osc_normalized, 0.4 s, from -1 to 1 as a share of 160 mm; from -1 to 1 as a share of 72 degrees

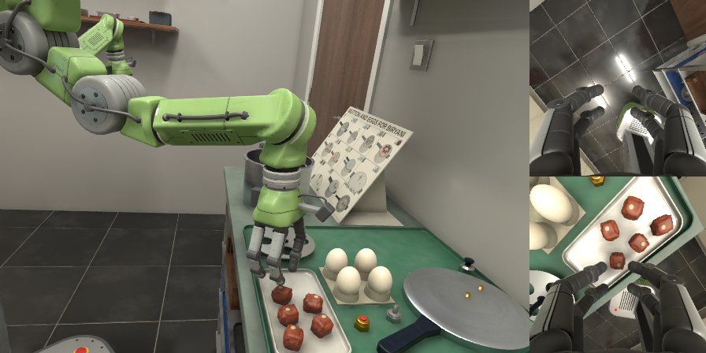R 260 -556 68, 2 -8 -100, -97 -22 0, 29, tips 18 -22 147, 18 22 146, -18 22 146, -18 -22 147. L 465 436 193, 19 7 -98, 33 -94 0, 40, tips 18 28 147, 18 -28 146, -18 -28 146, -18 28 146. Base. Camera -147 -869 409, 70 63 -33, 69 -72 10

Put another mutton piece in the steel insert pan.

[0.001, 0.002, -0.155, 0.000, 0.001, 0.007, 0.54, 0.000, 0.000, 0.000, 0.000, 0.000, 0.000, 0.000, 0.000, 0.000, 0.000, 0.000, 0.000, 0.000, 0.000, 0.000, 0.000, 0.000, 0.000, 0.36, 0.000, 0.000, 0.000, 0.000, 0.000, 0.000, 0.000, 0.000, 0.000, 0.000, 0.000, 0.000, 0.000, 0.000, 0.000]
